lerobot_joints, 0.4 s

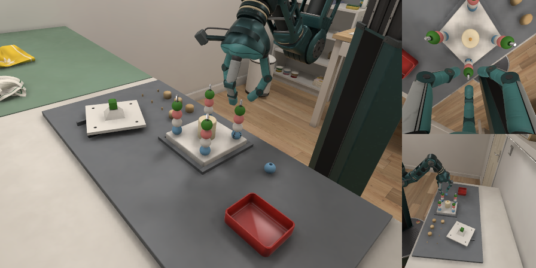R joints -42 9 127 12 -98 167, 336 259 157, 1 0 -100, -49 -87 -1, 39, tips 0 -28 152, 24 14 153, -24 14 153. Torso joints 717. Base. Camera 425 835 429, -1 -83 -56, -100 -2 5
{"j1.pos": -41.7, "j2.pos": 9.4, "j3.pos": 127.4, "j4.pos": 12.2, "j5.pos": -97.9, "j6.pos": 166.9, "grip.pos": 26, "thumb_x.pos": 0.0, "thumb_y.pos": -27.9, "thumb_z.pos": 152.4, "index_x.pos": 23.9, "index_y.pos": 13.8, "index_z.pos": 152.6, "middle_x.pos": -24.1, "middle_y.pos": 13.9, "middle_z.pos": 152.7, "t1.pos": 716.6, "forward.pos": 0.0, "left.pos": 0.0, "turn_left.pos": 0.0}

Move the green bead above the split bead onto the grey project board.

{"j1.pos": -42.7, "j2.pos": 5.5, "j3.pos": 124.2, "j4.pos": 12.1, "j5.pos": -91.0, "j6.pos": 165.7, "grip.pos": 15, "thumb_x.pos": 0.0, "thumb_y.pos": -22.8, "thumb_z.pos": 151.4, "index_x.pos": 17.2, "index_y.pos": 10.4, "index_z.pos": 150.7, "middle_x.pos": -17.4, "middle_y.pos": 9.5, "middle_z.pos": 150.8, "t1.pos": 716.7, "forward.pos": 0.1, "left.pos": 0.0, "turn_left.pos": 0.0}
